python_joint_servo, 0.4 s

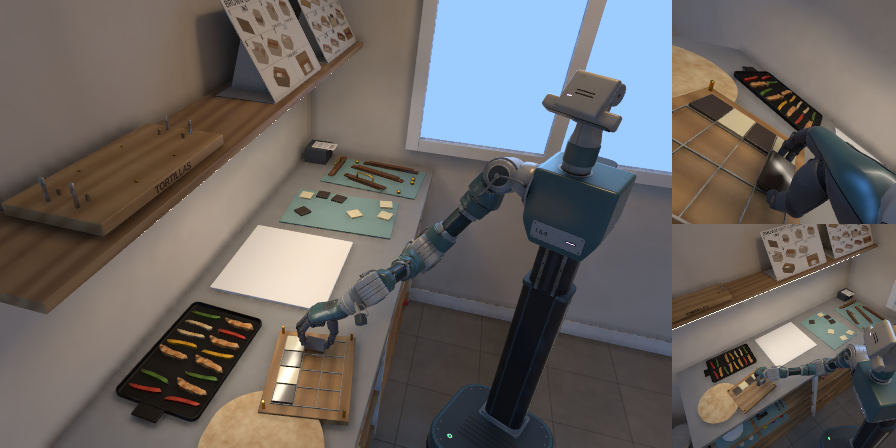R joints 18 26 -8 91 -10 -76 62, 597 -369 46, 19 -8 -98, 59 -79 18, 47, tips 15 16 125, 24 78 125, 6 78 125, -10 43 56, -22 41 51. Torso joints 795. Base. Camera 1265 270 1009, -64 -56 -53, -67 74 3
arm.servo_j([0.311, 0.462, -0.145, 1.596, -0.171, -1.332, 1.087])
arm.gripper.move(0.047)
arm.move_thumb(0.015, 0.016, 0.125)
arm.move_index(0.024, 0.078, 0.125)
arm.move_middle(0.006, 0.078, 0.125)
arm.move_ring(-0.010, 0.043, 0.056)
arm.move_little(-0.022, 0.041, 0.051)
torso.move(0.795)
base.move(0.000, 0.000, 0.000)

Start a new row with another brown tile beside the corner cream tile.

arm.servo_j([0.290, 0.464, -0.140, 1.614, -0.174, -1.330, 1.092])
arm.gripper.move(0.033)
arm.move_thumb(0.016, 0.029, 0.122)
arm.move_index(0.023, 0.072, 0.124)
arm.move_middle(0.006, 0.072, 0.124)
arm.move_ring(-0.011, 0.043, 0.056)
arm.move_little(-0.021, 0.041, 0.051)
